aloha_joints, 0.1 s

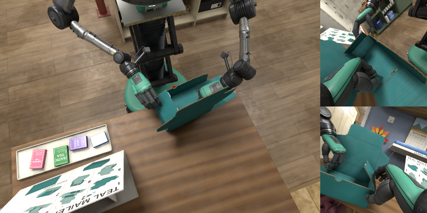R joints -23 35 -22 129 -37 -22 74, 397 -109 879, 55 35 -75, 80 2 60, 59, tips 15 11 125, 20 85 125, 4 85 125, -13 81 122, -27 84 109. L joints 30 32 -35 95 72 -76 -61, 448 98 844, 7 -1 -100, 1 100 -1, 0, tips 19 -40 123, 22 -53 126, 4 -48 123, -11 -43 119, -24 -48 109. Torso joints 305. Base. Camera 700 -198 1598, -35 12 -93, 32 95 1
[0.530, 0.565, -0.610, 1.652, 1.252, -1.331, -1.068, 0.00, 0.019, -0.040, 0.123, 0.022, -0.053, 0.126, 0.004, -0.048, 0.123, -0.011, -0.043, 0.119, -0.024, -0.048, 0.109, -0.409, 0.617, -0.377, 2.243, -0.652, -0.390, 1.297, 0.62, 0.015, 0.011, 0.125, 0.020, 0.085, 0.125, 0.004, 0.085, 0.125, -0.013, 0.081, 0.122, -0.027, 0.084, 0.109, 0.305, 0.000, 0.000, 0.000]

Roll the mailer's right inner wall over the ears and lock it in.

[0.529, 0.557, -0.617, 1.627, 1.253, -1.330, -1.080, 0.00, 0.019, -0.070, 0.107, 0.019, -0.032, 0.116, 0.005, -0.043, 0.120, -0.011, -0.044, 0.120, -0.025, -0.048, 0.109, -0.390, 0.612, -0.391, 2.231, -0.649, -0.396, 1.290, 0.57, 0.015, 0.014, 0.125, 0.021, 0.084, 0.126, 0.004, 0.084, 0.125, -0.013, 0.081, 0.122, -0.027, 0.084, 0.110, 0.304, 0.000, 0.000, 0.000]
